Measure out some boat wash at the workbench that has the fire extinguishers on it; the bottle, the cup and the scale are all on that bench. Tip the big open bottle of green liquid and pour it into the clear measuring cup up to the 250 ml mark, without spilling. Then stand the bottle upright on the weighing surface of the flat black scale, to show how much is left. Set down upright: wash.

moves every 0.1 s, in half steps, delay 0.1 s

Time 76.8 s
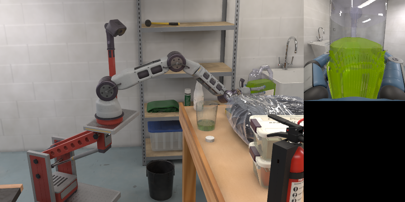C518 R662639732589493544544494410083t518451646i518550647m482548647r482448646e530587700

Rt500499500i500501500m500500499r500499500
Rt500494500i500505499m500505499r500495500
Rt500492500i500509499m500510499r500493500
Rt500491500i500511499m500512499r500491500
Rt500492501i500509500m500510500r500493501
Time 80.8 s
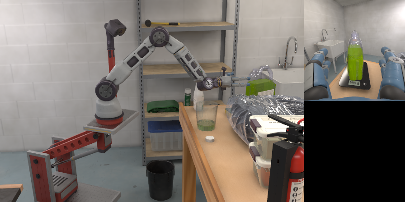C518 R628620716590500544544499410126t518426646i518574646m482575646r482426646e507551691

hold
hold
hold
hold
hold
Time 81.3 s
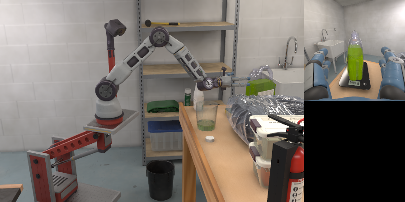C518 R628620716590500544544499410126t518426646i518574646m482575646r482426646e507551691

hold
hold
hold
hold
hold
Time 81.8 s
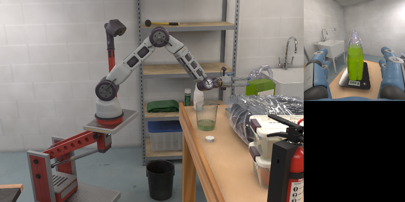C518 R628620716590500544544499410126t518426646i518574646m482575646r482426646e507551691

done
